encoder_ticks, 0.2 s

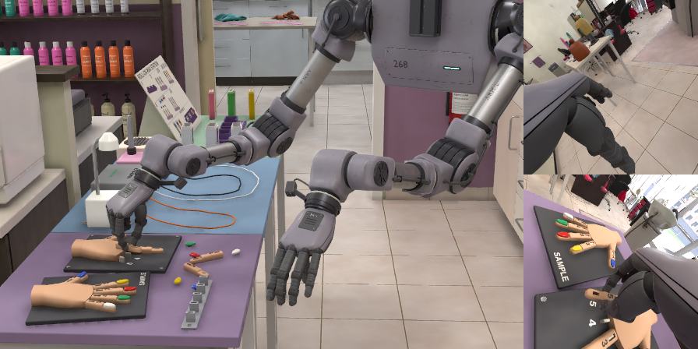R joints 11 30 84 19 -55 11, 546 -509 59, 6 -8 -100, 98 -21 7, 3, tips 14 33 124, 21 57 125, 5 45 63, -12 43 56, -28 40 51. L joints 33 -17 73 159 63 -168, 675 17 138, 14 -4 -99, -99 -11 -14, 96, tips 15 12 123, 26 -105 124, 5 -106 125, -16 -106 122, -40 -102 103. Torso joints 498. Base. Camera 1729 704 739, -78 -55 -30, -57 82 -2
2170,2389,3001,2265,1420,2168,3,14,33,124,21,57,125,5,45,63,-12,43,56,-28,40,51,2423,1859,2884,3861,2760,141,96,15,12,123,26,-105,124,5,-106,125,-16,-106,122,-40,-102,103,498,0,0,2048

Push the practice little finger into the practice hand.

2172,2377,2978,2242,1435,2178,0,17,46,120,20,45,121,5,45,63,-12,43,56,-27,40,51,2423,1858,2884,3861,2759,142,96,15,12,123,26,-105,124,5,-106,125,-16,-106,122,-40,-102,103,498,0,0,2048
